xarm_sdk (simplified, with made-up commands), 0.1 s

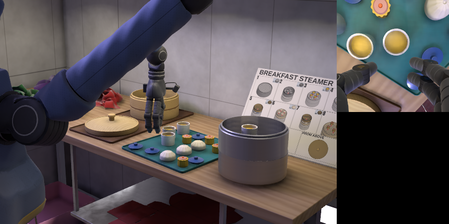R 574 -390 900, -1 0 -100, -99 -14 1, 56, tips 0 -40 176, 15 39 178, -15 39 178. Base. Camera -1017 -1061 1455, 89 35 -28, 37 -93 0
arm.set_servo_cartesian([573.9, -389.8, 899.5, 179.5, 0.1, -81.9])
arm.set_gripper_position(315)
arm.move_thumb(0.0, -40.0, 176.5)
arm.move_index(15.2, 39.1, 177.9)
arm.move_middle(-15.2, 38.8, 178.0)
base.move(0.0, 0.0, 0.0)

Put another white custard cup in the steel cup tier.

arm.set_servo_cartesian([576.0, -412.1, 898.0, 179.4, 0.2, -88.4])
arm.set_gripper_position(329)
arm.move_thumb(0.0, -41.2, 176.5)
arm.move_index(15.2, 40.5, 177.6)
arm.move_middle(-15.2, 40.5, 178.0)
base.move(0.0, -0.1, 0.0)
